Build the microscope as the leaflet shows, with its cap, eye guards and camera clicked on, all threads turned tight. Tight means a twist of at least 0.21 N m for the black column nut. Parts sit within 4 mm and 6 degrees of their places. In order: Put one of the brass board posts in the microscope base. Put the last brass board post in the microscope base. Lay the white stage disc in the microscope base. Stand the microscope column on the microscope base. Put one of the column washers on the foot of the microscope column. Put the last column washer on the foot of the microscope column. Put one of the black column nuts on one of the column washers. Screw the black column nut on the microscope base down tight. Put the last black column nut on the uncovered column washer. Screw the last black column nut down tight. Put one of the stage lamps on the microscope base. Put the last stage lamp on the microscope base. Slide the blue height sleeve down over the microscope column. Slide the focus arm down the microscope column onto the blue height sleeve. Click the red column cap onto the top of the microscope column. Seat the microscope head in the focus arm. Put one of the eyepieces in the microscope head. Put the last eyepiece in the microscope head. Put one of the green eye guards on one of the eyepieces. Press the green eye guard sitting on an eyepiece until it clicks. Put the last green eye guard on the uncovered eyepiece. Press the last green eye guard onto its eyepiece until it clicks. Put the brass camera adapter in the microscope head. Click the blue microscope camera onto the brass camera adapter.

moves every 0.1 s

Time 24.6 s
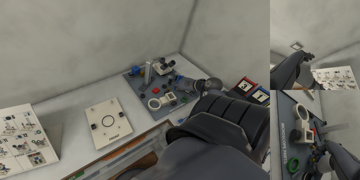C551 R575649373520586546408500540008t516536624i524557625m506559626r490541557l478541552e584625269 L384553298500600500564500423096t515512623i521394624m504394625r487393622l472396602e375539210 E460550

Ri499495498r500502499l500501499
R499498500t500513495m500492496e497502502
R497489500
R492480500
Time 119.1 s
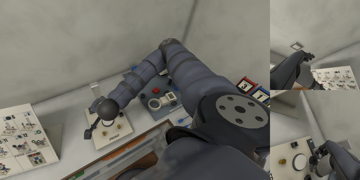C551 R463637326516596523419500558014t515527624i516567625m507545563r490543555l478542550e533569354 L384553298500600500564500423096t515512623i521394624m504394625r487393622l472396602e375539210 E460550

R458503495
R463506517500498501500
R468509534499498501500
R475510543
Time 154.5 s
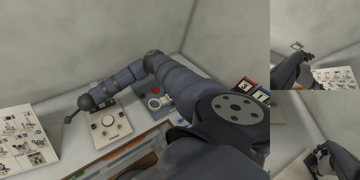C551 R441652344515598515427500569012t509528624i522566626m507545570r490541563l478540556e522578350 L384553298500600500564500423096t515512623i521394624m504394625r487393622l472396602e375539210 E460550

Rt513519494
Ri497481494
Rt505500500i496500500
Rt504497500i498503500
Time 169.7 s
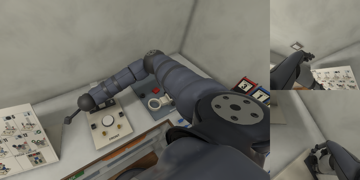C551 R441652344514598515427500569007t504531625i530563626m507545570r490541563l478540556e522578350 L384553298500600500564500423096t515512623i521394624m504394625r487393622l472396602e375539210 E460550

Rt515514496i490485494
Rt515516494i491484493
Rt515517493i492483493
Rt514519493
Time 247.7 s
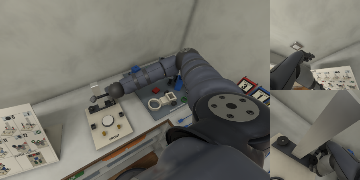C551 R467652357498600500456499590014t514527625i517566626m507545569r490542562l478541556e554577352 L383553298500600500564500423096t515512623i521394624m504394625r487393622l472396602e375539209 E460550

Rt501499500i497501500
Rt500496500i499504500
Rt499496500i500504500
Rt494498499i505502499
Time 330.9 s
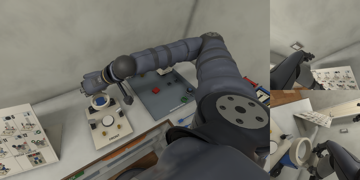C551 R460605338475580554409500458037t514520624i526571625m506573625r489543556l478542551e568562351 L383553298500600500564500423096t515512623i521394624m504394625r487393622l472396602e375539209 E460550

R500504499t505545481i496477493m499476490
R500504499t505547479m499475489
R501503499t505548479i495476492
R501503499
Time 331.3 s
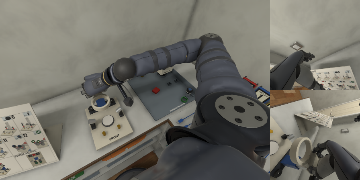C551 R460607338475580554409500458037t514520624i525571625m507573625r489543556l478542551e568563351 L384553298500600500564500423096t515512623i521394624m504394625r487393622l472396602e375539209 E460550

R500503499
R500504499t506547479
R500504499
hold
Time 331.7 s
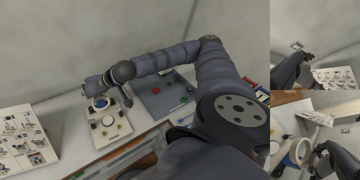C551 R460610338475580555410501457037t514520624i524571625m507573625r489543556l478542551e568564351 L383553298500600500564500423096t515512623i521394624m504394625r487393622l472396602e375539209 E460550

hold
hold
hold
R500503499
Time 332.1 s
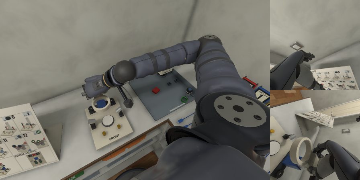C551 R460610338475580555410501457037t514520624i524571625m507573625r489543556l478542551e568564351 L383553298500600500564500423096t515512623i521394624m504394625r487393622l472396602e375539209 E460550

R500508499
R500512499501501500500
R500513499
R500513500501500500500
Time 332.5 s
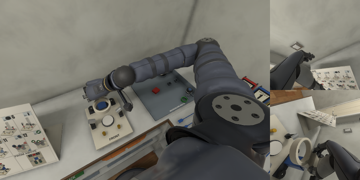C551 R460615338476579556409501458037t514520624i524571625m506573625r489543556l478542551e567567351 L383553298500600500564500423096t515512623i521394624m504394625r487393622l472396602e375539209 E460550

R500512500
R500512500
R500512500501501500500
R500511500
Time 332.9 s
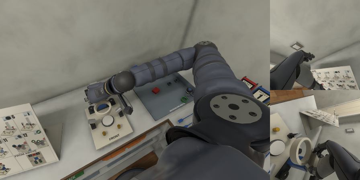C551 R460620338476579557409502458037t514520624i524571625m506573625r489543556l478542551e567570351 L383553298500600500564500423096t515512623i521394624m504394625r487393622l472396602e375539210 E460550

R500510500
R500506500
R500505500
R500504500
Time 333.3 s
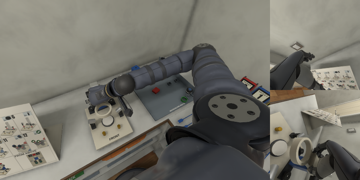C551 R460623338476579557409502458037t514520624i524571625m506573625r489543556l478542551e566572350 L383553298500600500564500423096t515512623i521394624m504394625r487393622l472396602e375539210 E460550

hold
hold
hold
R500500500t503526493i499487497m499487496
Rt500499500i500499500m500499500
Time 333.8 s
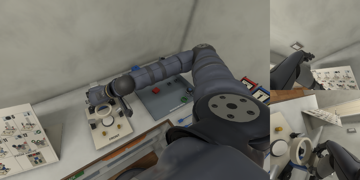C551 R460624338476579557409502458038t514520624i525571626m506573625r489543556l478542551e566572350 L383553298500600500564500423096t515512623i521394624m504394625r487393622l472396602e375539210 E460550

Rt500499500i500502500m500501500
Rt500498500i499503500m500503500
Rt500498500i499504500m500503500
Rt500492499i499507500m500507500r500499502l500499501
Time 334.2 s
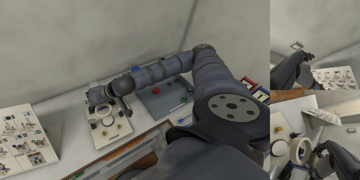C551 R460624338476579557409502459045t514516625i524576626m506577625r489543556l478542551e566572350 L383553298500600500564500423096t515512623i521394624m504394625r487393622l472396602e375539210 E460550

Rt501491500i500509500m500509500r500500504l501497503
Rt501495500i500505500m500505500r500499504l500499504
Rt501500500m500501500l501498504
Rr501497504l501499505
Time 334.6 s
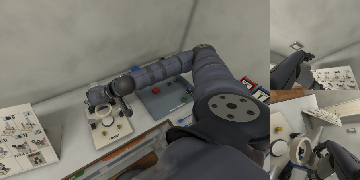C551 R460624338476579557409502459058t515510624i524582626m506583625r490542561l478539555e566572350 L383553298500600500564500423096t515512623i521394624m504394625r487393622l472396602e375539210 E460550

R500494500r501498504
R500483500r500499504l500501503
R501472500t500506500i500496500m500495500r500500503l500500502
R502468500499501500500e502481503
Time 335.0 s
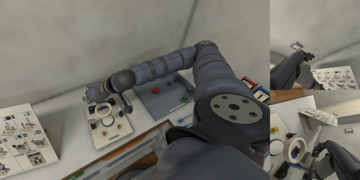C551 R460615338476579557409502459052t515513624i524580626m506580625r490540566l478539559e567569351 L383553298500600500564500423096t515512623i521394624m504394625r487393622l472396602e375539210 E460550

R509475503498503499500t500501500i500499500m500499500
R521489507497506499500t500509499i500495499m500496499r500500499l500500499
R534503512495510498500t500501500i500498500m500499500r499500500l501500500
R544510515493514498500t500507499i500495499m500495499r500500499l501500499
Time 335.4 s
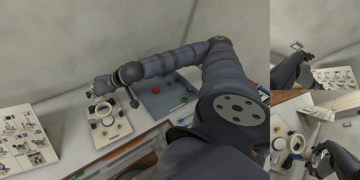C551 R471612342484582554405502469043t515519624i524576625m506577625r490540566l479539559e575564348 L384553298500600500564500423096t515512623i521394624m504394625r487393622l472396602e375539210 E460550

R548513517492516498500t500497500i500501500m500501500r500500501l500500501
R546513516491517498500
R543512515491517498500t500496501
R541512515491517499500
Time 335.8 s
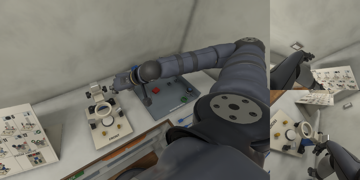C551 R488617348497588547400501490046t515517624i524577625m506577625r490540566l478539560e592561339 L383553298500600500564500423096t515512623i521394624m504394625r487393622l472396602e374539210 E460550

R540511515491517500500
R540511514491517500500
R540511514491517501500
R539511514491517501500
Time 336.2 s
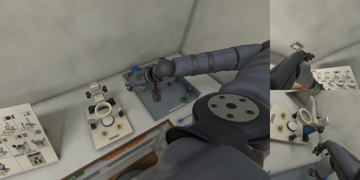C551 R508623354507594532402501518046t515516625i524577625m506577625r490540566l478539560e604555328 L383553298500600500564500423096t515512623i521394624m504394625r487393622l472396602e375539210 E460550

R539511515491517502500
R540511514491517503500
R541511515492517503500e517489475
R542512515492517503500e515491476
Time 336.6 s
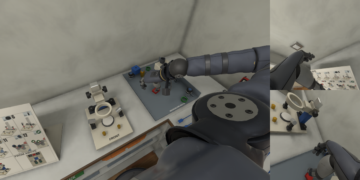C551 R525628359509598518409500542046t515516625i524577625m506577625r490540566l478539560e612550317 L383553298500600500564500423096t515512623i521394624m504394625r487393622l472396602e375539210 E460550

R543512516492517504500e512491478
R544513518493516505500e509490481
R534515524494515505500
R518517532494514504500
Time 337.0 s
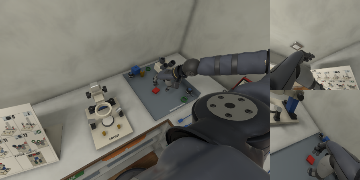C551 R541634368504600506422500562046t515516625i524577625m506577625r490540566l478539560e615546310 L383553298500600500564500423096t515512623i521394624m504394625r487393622l472396602e374539210 E460550

R501521536495512504500
R490528537496511503500
R488531528497508502500
R492529515
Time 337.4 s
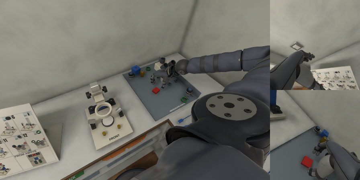C551 R538646380500600499431501572046t515516625i524577625m506577625r490540566l478539560e609553322 L383553298500600500564500423096t515512623i521394624m504394625r487393622l472396602e375539209 E460550

R497521504
R499510500
hold
hold
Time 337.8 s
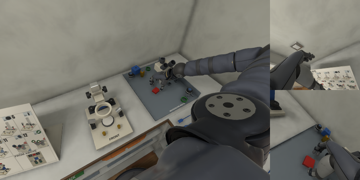C551 R537650381500600500431500572046t515516625i524577625m506577625r490540566l478539560e606555326 L383553298500600500564500423096t515512623i521394624m504394625r487393622l472396602e375539210 E460550

hold
R501508500
R501517499
R500518499
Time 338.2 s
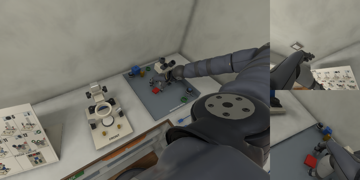C551 R538655381500600500431500572046t515516625i524577625m506577625r490540566l478539560e605556327 L383553298500600500564500423096t515512623i521394624m504394625r487393622l472396602e375539210 E460550

R500513500
R500507500
R500503499
hold
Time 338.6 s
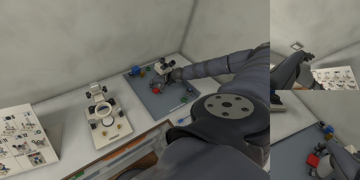C551 R538658381500600500431500572046t515516625i524577625m506577625r490540566l478539560e604557328 L383553298500600500564500423096t515512623i521394624m504394625r487393622l472396602e375539210 E460550

Rt500505500i500496500m500497500
Rt500513500i500488500m500489500
Rt500513500i500488500m500489500
Rt500512500i500488500m500489500
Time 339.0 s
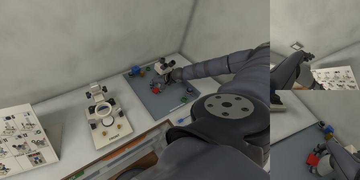C551 R538657381500600500431500572031t515524625i524569626m506569626r490540566l478539560e604557328 L383553298500600500564500423096t515512623i521394624m504394625r487393622l472396602e375539209 E460550

Rt500505498i499498499m500499499r500500499l501500499
Rt502517494i499494497m500495497r500500497l501501498
Rt503528490i498489496m499490495l501500497
R500500500500500501500t503529490i498486496m499488495r500500497l501500497
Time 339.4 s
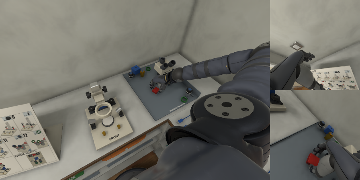C551 R538658381500600500431500572029t515526624i524569625m506570625r490540564l479539558e604557328 L383553298500600500564500423096t515512623i521394624m504394625r487393622l472396602e375539209 E460550

Rt503527491i498485496m499487495r500500497
Rr500500497l501500497
R500499500r500500497
R500495500r500500497l500500498
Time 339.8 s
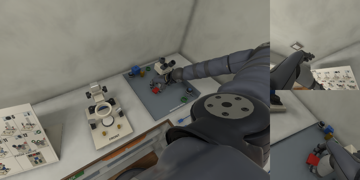C551 R538657381499600500431500572028t515526624i524569625m506569625r490540560l480539554e604557328 L383553298500600500564500423096t515512623i521394624m504394625r487393622l472396602e375539210 E460550

R500490500r500501497l500500498
R500486500
R500485500
R500487500r499501499l500501499
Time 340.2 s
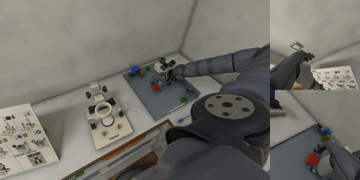C551 R538652381499600500431500572028t515526624i524569625m506569625r491540558l479539553e606555326 L383553298500600500564500423096t515512623i521394624m504394625r487393622l472396602e375539210 E460550

R500489500
hold
R500498500r500501499l500501499
hold
hold
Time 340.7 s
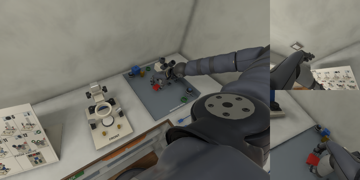C551 R538649381499600500431500572028t515526624i524569625m506569625r490542557l478541551e606555325 L383553298500600500564500423096t515512623i521394624m504394625r487393622l472396602e375539210 E460550

R489492496t502527491r500502499l500501499
R477483491500501500500
R465475487500503500500
R459470484500504500500
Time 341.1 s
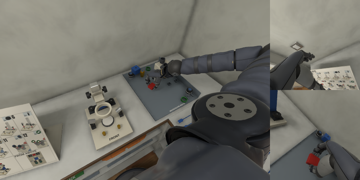C551 R527642377499600500433500574028t515526624i524569625m506569625r490543556l478542550e606555325 L383553298500600500564500423096t515512623i521394624m504394625r487393622l472396602e374539210 E460550

R456468483500504500500
R456468483500505500500
R456468484500506500500
R456468483500506500500
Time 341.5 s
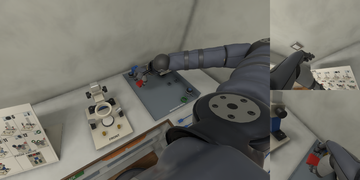C551 R508628370499600500439499579028t515526624i524569625m506569625r490543556l478542550e601557331 L383553298500600500564500423096t515512623i521394624m504394625r487393622l472396602e375539210 E460550

R455468483499506500500
R455468483499506500500e465503528
R456469483500506500500
R456468484500506500500
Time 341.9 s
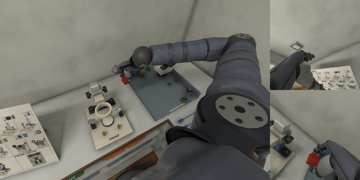C551 R489614363499600500446499584028t514526624i524569625m506569625r490543556l478542550e587559343 L383553298500600500564500423096t515512623i521394624m504394625r487393622l472396602e375539210 E460550

R456469483500505500500
R456468483500505500500
R456469483500505500500e446489520
R456471483500505500500e445487516
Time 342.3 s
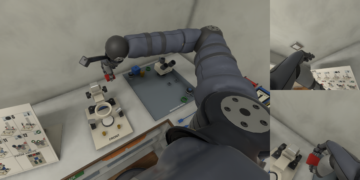C551 R470601356499600500453499588028t514526624i524569625m506569625r490543556l478542550e565557352 L383553298500600500564500423096t515512623i521394624m504394625r487393622l472396602e375539209 E460550

R457483484500504500500
R460498485
R470512488500501500500
R481517492
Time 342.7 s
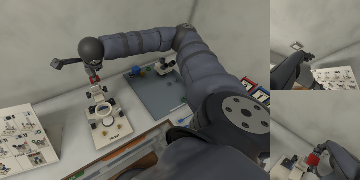C551 R456601351499600500456500590028t514526624i524569625m506569625r490543556l478542550e545557356 L384553298500600500564500423096t515512623i521394624m504394625r487393622l472396602e375539210 E460550

R491512497
R498505499
hold
hold
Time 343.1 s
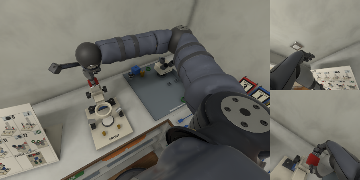C551 R454603350499600500456499590028t514526624i524569625m506569625r490543556l478542550e542559356 L383553298500600500564500423096t515512623i521394624m504394625r487393622l472396602e375539210 E460550

hold
R499501500499501500500
R499503499499502501500
R500504499
R501504499
